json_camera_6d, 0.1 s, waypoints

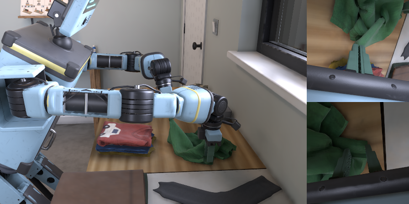R 202 197 1088, -1 92 39, 6 39 -92, 30. L 73 59 1225, 21 98 -1, -2 -1 -100, 2. Base. Camera 602, 0 -93 -36
{"right": {"position": [0.202, 0.197, 1.088], "rotation": [0.998, -0.016, 0.060, 0.061, 0.392, -0.918], "gripper": 0.030}, "left": {"position": [0.073, 0.059, 1.225], "rotation": [0.978, -0.209, -0.016, -0.018, -0.007, -1.000], "gripper": 0.002}, "base": [0.000, 0.000, 0.000]}

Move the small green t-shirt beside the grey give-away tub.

{"right": {"position": [0.203, 0.201, 1.089], "rotation": [0.998, -0.016, 0.061, 0.063, 0.392, -0.918], "gripper": 0.030}, "left": {"position": [0.073, 0.059, 1.225], "rotation": [0.978, -0.209, -0.017, -0.019, -0.008, -1.000], "gripper": 0.001}, "base": [-0.001, 0.000, 0.000]}
